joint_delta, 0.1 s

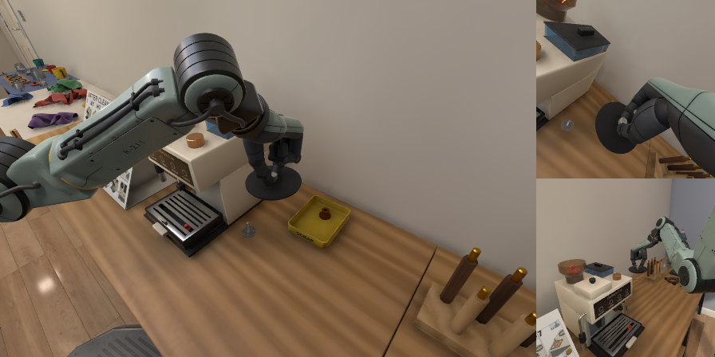R joints 60 18 100 31 -92 -46, 451 -412 997, 4 -1 -100, 99 -11 4, 2, tips 19 43 148, 21 74 150, 8 54 76, -14 51 68. Torso joints 757. Camera 82 -630 1309, 68 42 -60, 49 -87 -6

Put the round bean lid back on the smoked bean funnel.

R470514561489441564498t501514496i502485495m500499501r500499501
